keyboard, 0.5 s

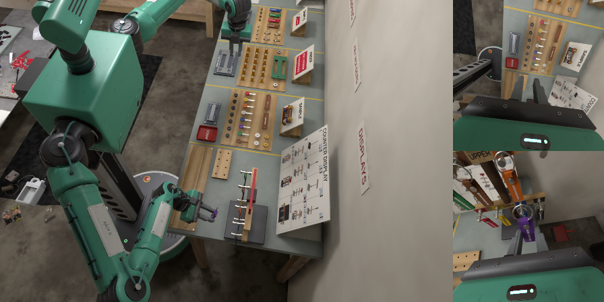R -46 1111 392, 75 65 -13, -17 0 -99, 26. L 44 838 976, -1 100 0, 99 1 -17, 21. Base. Camera 1299, 1 85 52, 100 -1 0

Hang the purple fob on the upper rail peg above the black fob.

R> d38 r34 s47 k3 l16 x26 L> s1
